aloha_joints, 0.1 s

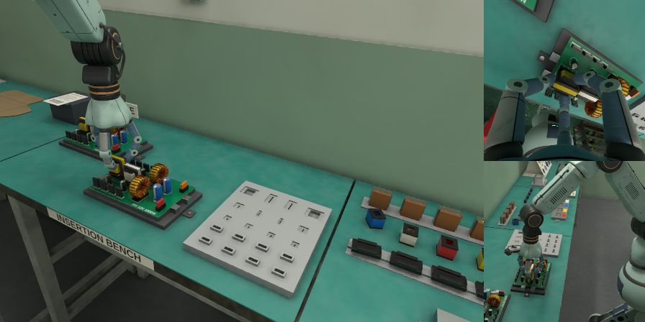R joints -24 24 101 -7 46 119, 434 195 60, 0 -2 -100, 0 -100 2, 32, tips 0 -23 145, 21 12 146, -22 13 146. Torso joints 204. Base. Camera -18 -348 432, 79 38 -48, 47 -88 6
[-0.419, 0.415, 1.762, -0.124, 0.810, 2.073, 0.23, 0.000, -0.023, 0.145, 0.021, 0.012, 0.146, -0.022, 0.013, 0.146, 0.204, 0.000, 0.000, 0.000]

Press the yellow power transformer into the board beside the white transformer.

[-0.417, 0.415, 1.765, -0.124, 0.808, 2.071, 0.12, 0.000, -0.004, 0.137, -0.005, 0.000, 0.131, 0.004, 0.000, 0.131, 0.204, 0.000, 0.000, 0.000]
